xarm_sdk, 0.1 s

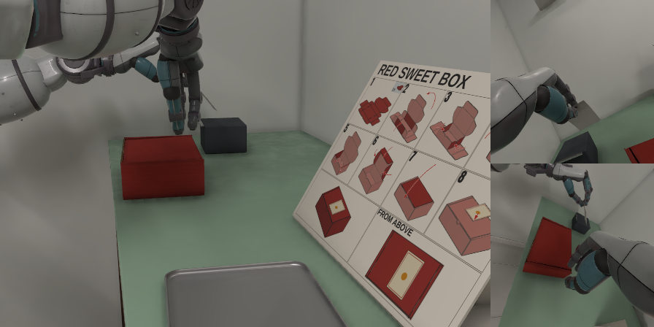R 741 18 154, 1 0 -100, 37 93 0, 24, tips 21 36 153, 30 80 155, 6 80 155. L 796 347 201, 81 -7 -58, -58 2 -81, 0, tips 22 -50 153, 30 -67 154, 5 -66 154. Base. Camera 616 -917 318, 25 94 -25, 97 -25 0
right.set_servo_cartesian([741.1, 18.0, 153.9, 179.9, 0.7, 158.3])
right.set_gripper_position(169)
right.move_thumb(21.3, 36.0, 152.9)
right.move_index(30.1, 79.9, 154.8)
right.move_middle(5.9, 80.2, 154.6)
left.set_servo_cartesian([795.5, 347.0, 201.3, -125.7, -1.6, -93.8])
left.set_gripper_position(0)
left.move_thumb(21.7, -50.1, 152.7)
left.move_index(30.0, -66.8, 154.0)
left.move_middle(5.3, -65.9, 154.2)
base.move(0.0, 0.0, 0.0)

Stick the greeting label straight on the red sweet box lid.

right.set_servo_cartesian([741.1, 17.9, 153.6, 179.9, 0.7, 158.3])
right.move_thumb(21.4, 35.7, 153.0)
right.move_index(30.1, 80.1, 154.1)
right.move_middle(5.9, 79.8, 154.3)
left.set_servo_cartesian([772.3, 304.4, 199.7, -124.3, -2.4, -93.9])
left.set_gripper_position(1)
left.move_thumb(22.5, -58.0, 150.5)
left.move_index(29.8, -61.6, 152.1)
left.move_middle(5.7, -62.0, 152.5)
base.move(0.0, 0.1, 0.0)
